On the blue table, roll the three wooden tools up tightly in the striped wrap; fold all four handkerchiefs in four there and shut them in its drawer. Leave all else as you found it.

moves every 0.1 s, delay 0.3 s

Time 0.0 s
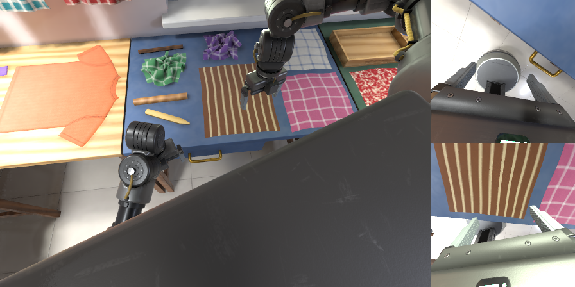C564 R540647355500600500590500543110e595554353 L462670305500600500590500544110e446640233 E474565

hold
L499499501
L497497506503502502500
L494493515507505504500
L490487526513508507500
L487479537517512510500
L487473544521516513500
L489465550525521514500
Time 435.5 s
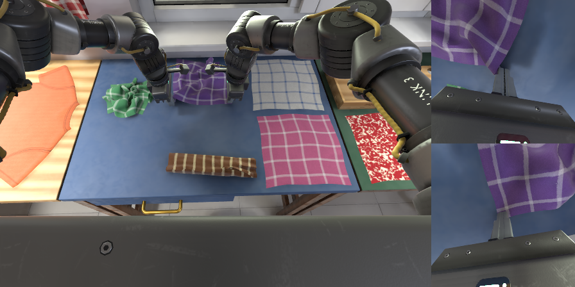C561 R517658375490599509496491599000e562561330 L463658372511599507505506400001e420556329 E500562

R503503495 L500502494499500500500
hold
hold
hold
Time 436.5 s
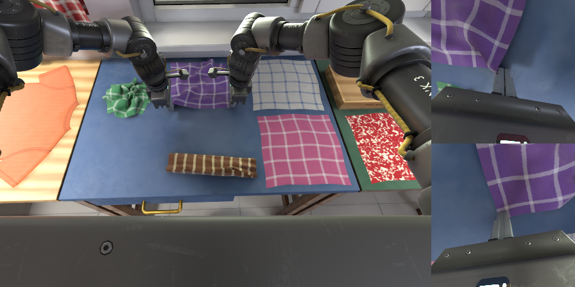C561 R519658370491599507496493600000e567561330 L463658367510599506505505400001e417555328 E500562

R502502483 L495502483
R502502482 L497502482
R502502481499500500500 L498502481e493497498
R502502480 L499502479499500500500
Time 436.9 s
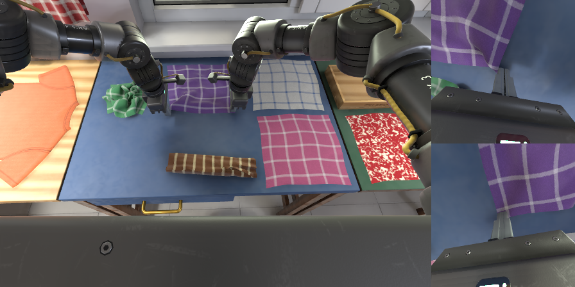C561 R519658365491599506496494600000e571561330 L461658361510599506505506400001e412555327 E500562

R501502478498500500500 L499502478
R502502477 L499502477
R501502476 L500502477498500500500
R501502476 L500502477
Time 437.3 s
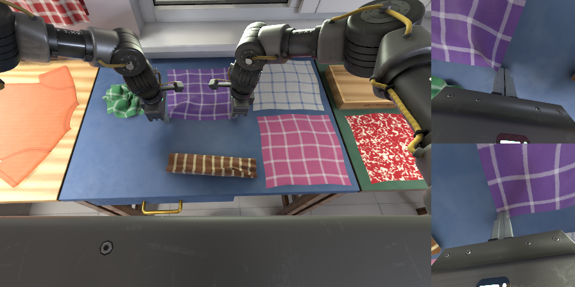C561 R520658358491599505496495600000e575561330 L460658354510599506505505400001e408554326 E500562

R502502477499500500500e505499500 L500502477498500500500
R502502478498500500500e504499500 L500502477
R501502479 L500502478498500500500
R501502481 L500502481
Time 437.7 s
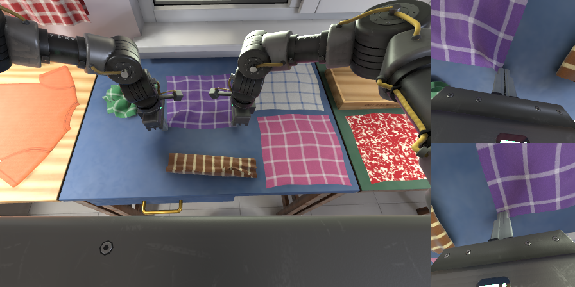C561 R520658349491600504496496600000e578562330 L460658345510599504505504400001e405555325 E500562

R502502483 L500502483
R502502485 L500502486499500500500
R501502488499500500500 L500502489
L500502493
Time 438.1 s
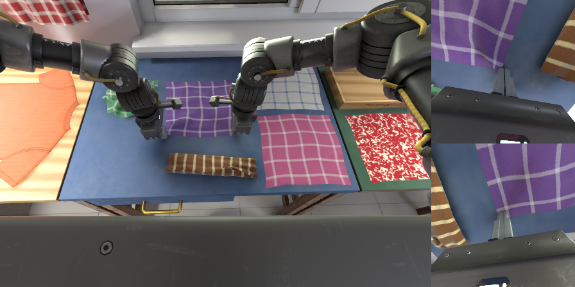C561 R520658341491600502496497600000e580561330 L460658337510599503505503400001e403555324 E500562

hold
hold
hold
R500499500 L500499500
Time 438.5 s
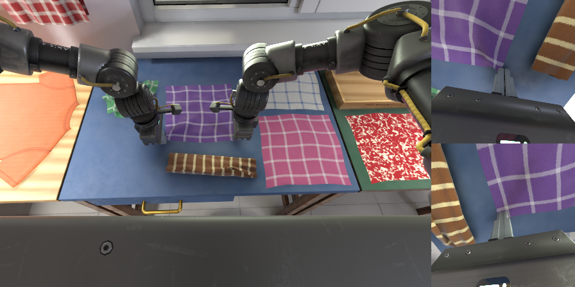C561 R521658336491600502496498600000e581562330 L460658333510599503505502400001e402555324 E500562

R500496500500500500510 L500496500499500500506
R500493500500500500507 L500493501
R500491501500500500510 L500491502500500500510
R500490506 L500490506
R500490511500500499512 L501490511500500501506e506488503
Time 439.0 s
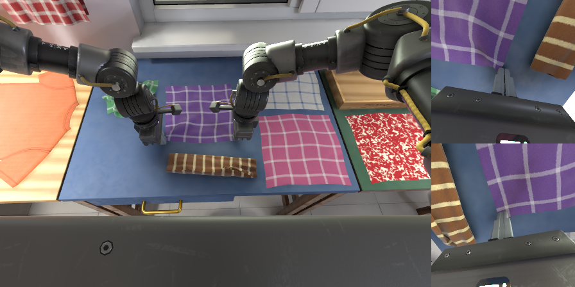C561 R521657336491600501496498600000e581562329 L460657332510599502505502400000e402555323 E500562

R499490519499500499500 L501490520499500502500
R498491525499500499506 L502491526499500502506
R498493529499500499500 L502493529499500502500
R497495527499500499503 L502495528499500502503
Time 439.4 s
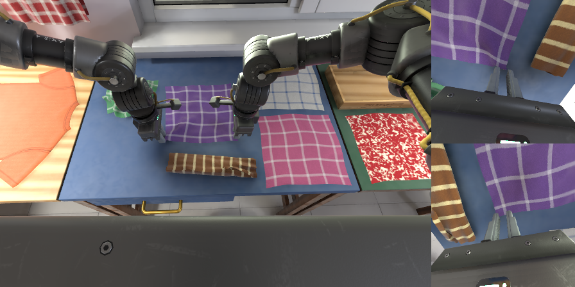C561 R521654338491600501496498600016e581559330 L460654335510599502505502400016e402552324 E500562

R497498525500500499500 L502498526499500502500
R498501524500500498503 L502500525500500502503
R498503523 L501503524
R498504523500500498503 L501505523500500501503
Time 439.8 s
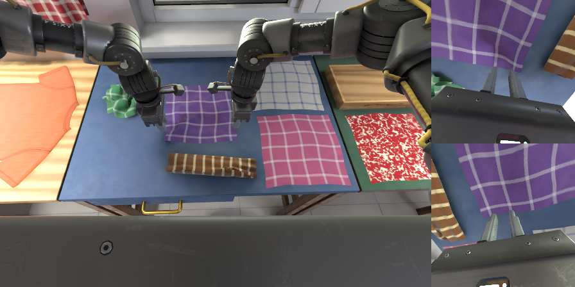C561 R520651348492600499496500600025e577556330 L461651345507600500505500400025e407549326 E500562

R498505522 L501506522500500501500
R498505520501500499503 L502505520500500502503
R499504516501500499500 L501504517
R499503512 L502502513
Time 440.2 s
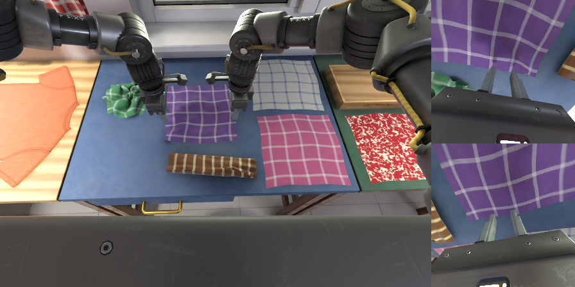C561 R519652358495600499496501600031e570557331 L461652355505600500505500400031e413550328 E500562

L501501507
R499501502
hold
L500500500
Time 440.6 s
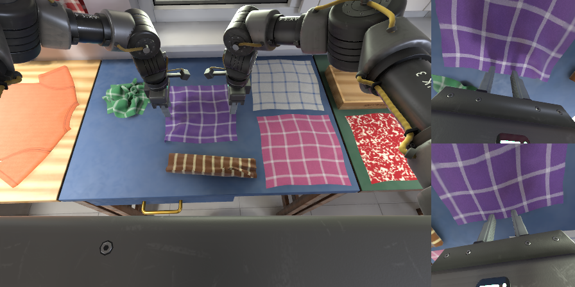C561 R518653364496600500496500600034e564558330 L462653362503600500505499400034e419552329 E500562

hold
R500502500 L500502500e502499501
R500506500 L500506500e504501502
R500509500 L499509500
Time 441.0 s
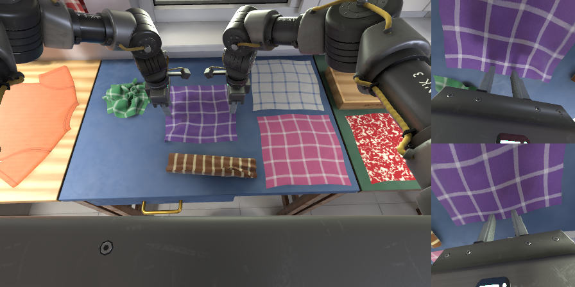C561 R518654365496600500496500600034e564558330 L462654363504600500505500400034e419552329 E500562

R500510500 L500510500
R500508500 L500509500
R500506500 L500507499
R501504500 L500504500
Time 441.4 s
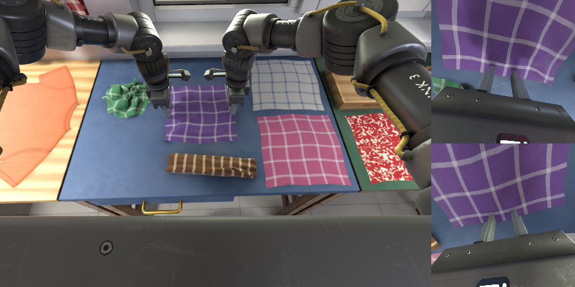C561 R518656365496600500496500600034e563560330 L462656363504600500505500400034e420552329 E500562

R500503499 L500502500
L500503500
R500503500
R500503500500500500496 L500503499500500500496
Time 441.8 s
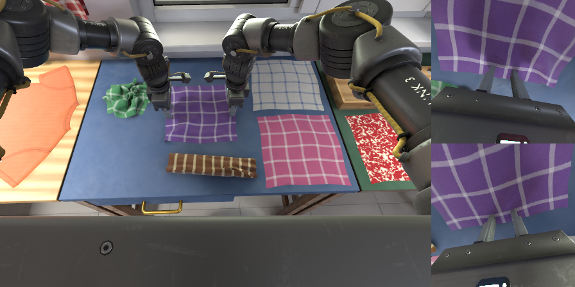C561 R518658365496600500496500600034e563561330 L462658363504600500505500400034e421554329 E500562

hold
L500503500500500500497
hold
hold
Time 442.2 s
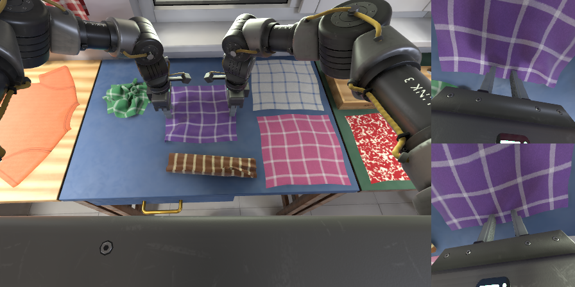C561 R518658365496600500496500600030e562562330 L462658363503600500505500400031e421554330 E500562

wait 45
R500503501500500500496 L500503500500500500496
hold
hold
R501503500500500500497
hold
